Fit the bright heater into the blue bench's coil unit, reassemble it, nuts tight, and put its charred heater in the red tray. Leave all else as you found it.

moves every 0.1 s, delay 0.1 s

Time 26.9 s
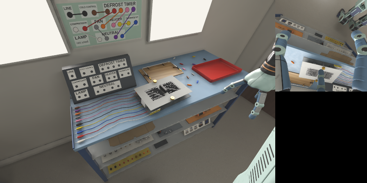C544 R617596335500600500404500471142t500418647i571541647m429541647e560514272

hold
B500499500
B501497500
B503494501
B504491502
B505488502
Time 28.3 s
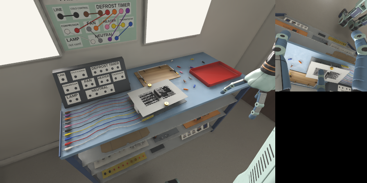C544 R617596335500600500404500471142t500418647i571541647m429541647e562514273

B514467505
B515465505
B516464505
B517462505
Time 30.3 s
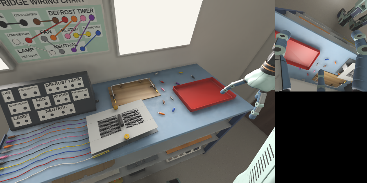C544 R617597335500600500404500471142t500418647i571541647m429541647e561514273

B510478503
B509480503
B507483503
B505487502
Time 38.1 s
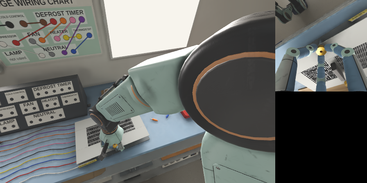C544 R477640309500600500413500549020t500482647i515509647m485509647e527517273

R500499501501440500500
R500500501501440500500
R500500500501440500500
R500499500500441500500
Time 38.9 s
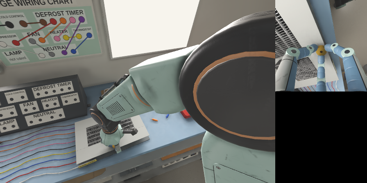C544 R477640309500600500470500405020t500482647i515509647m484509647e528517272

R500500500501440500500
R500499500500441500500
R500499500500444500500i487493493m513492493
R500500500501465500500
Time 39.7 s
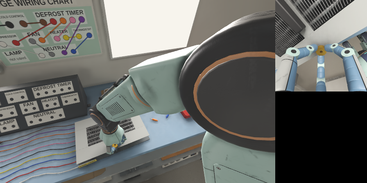C544 R477640309500600500571500430020t500482647i515509646m484509647e528517272

hold
hold
R500500500500503500500t500504499i496497498m505497498
R500500500500509500500t500501500i499500500m501500500
R500500500500527500500t500498500i502501500m498501500
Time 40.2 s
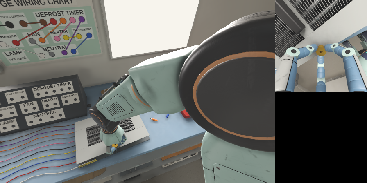C544 R477640309500600500563500422022t500481647i516509647m483510647e528517272

R500500500500546500500t500496500i503502500m496502500
R500500500499554500500t500495500i503503500
R500500500499556500500
R500500500500556500500i501501500m498501500
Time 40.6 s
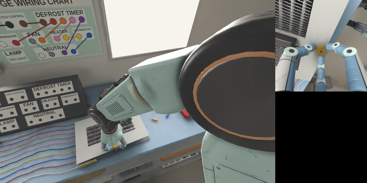C544 R477640309500600500498500400030t500477647i519512647m480511647e528517272

R500500499500556500500i501500500
R500500499500557500500m500500499
R500500500499556500500
R500500500499556500500
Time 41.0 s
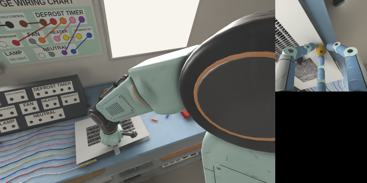C544 R477640309500600500425500434031t500476647i520512647m480512647e528517272

R500500500500557500500
R500500500500556500500
R500500500500556501500
R500501500500556501500
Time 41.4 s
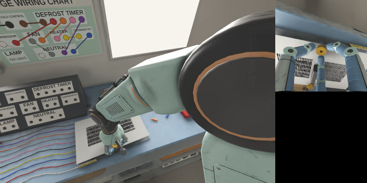C544 R477640309500600501401500512031t500476647i520512647m480512646e528517272

R500501500499556500500
R500500500499557500500
R500500501499557500500
R501500500500556500500
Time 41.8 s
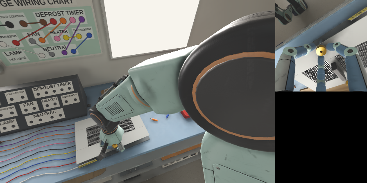C544 R477640309500600500443500582031t500476647i520512647m480512646e527517272

R500500500500556500500
R500500500500556501500
R500500500500555501500
R500500500500556500500
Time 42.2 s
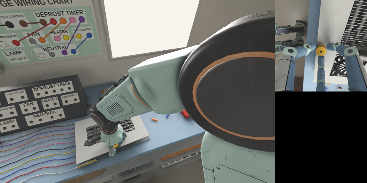C544 R477640309500600500522500597031t500476647i520512647m480512646e528517272

R500500500499557500500
R500500500499557500500
R500500500500556500500
R500500500500556500500
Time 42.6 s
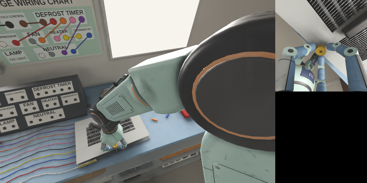C544 R477640309500600500588500548031t500476647i520512647m480512646e527517272

R500500500500556500500
R500500500500557500500
R500500500500552500500
R500500500500533501500
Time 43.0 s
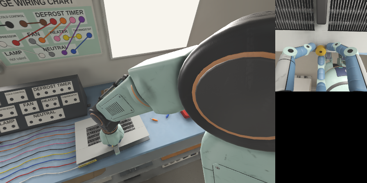C544 R477640309500600500593500463031t500476647i520512647m480512646e527517272

R500500500500512500500
hold
hold
R500500500500499500500t500506499i496497500m504498500
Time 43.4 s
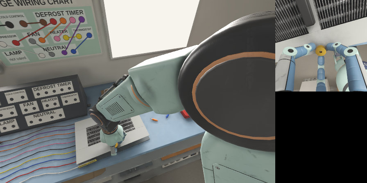C544 R477640309500600500591500459031t500476647i520512647m480512646e528517272

R500500500500497500500
R500500500500491500500t500506500i496497500m504498500
R500500500500483500500t500500501i495498500m504498500
R500500500500466500500t500501499i498499499m501499499
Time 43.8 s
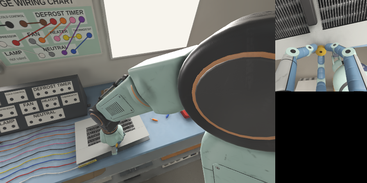C544 R477640309500600500596500471023t500481647i516510647m483510647e527517272

R500500500500450500500t500505497i494496497m505497497
R500500500500442500500t500510495i490493494m510495495
R500500499500441500500t500511495i489492494m512494494
R501500499501441500500
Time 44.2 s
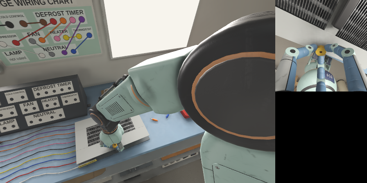C544 R477640309500600500587500550020t500481646i515509646m484509646e527517272

R501499500501441500500
R501499500500439500500
R501500500500440500500
R501499500500441500500
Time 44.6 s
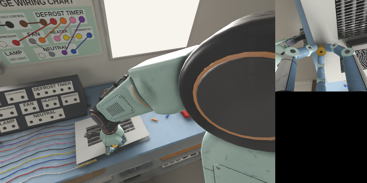C544 R477640309500600500516500599020t500481646i515509646m484508646e528517272

R501499500500441499500
R500500500501439499500
R500499500501440500500
R501499500500440500500
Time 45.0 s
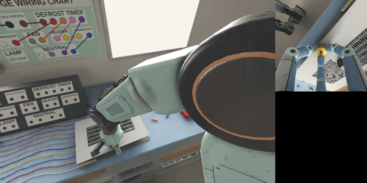C544 R477640309500600501433499574020t500482646i515509646m484509646e528517272

R501500501500441500500
R500499501500440500500i489491494
R500499500501440500500
R500500500501440500500
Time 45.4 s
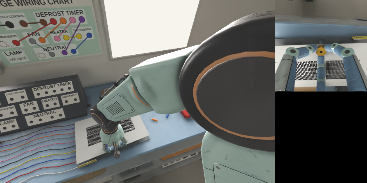C544 R477640309499600500400499496020t500482646i515508646m484509646e528517272

R500499500501439499500
R500499501501441499500
R500499500501440500500
R500499500500439500500
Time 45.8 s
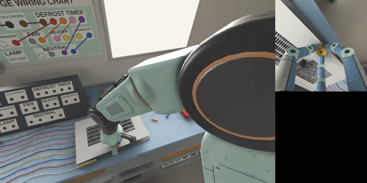C544 R477640309500600500441500420020t500482646i515508646m484509646e528517272

R500499500500440500500
R500499500501441500500
R500499500501440500500
R500499500501440500500
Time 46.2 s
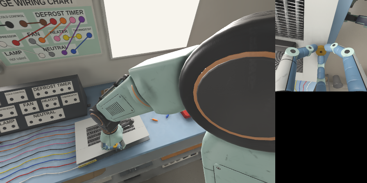C544 R477640309500600500525500403020t500482646i515508646m484509646e528517272

R500499500500444500500
R500499500500464500500
hold
hold
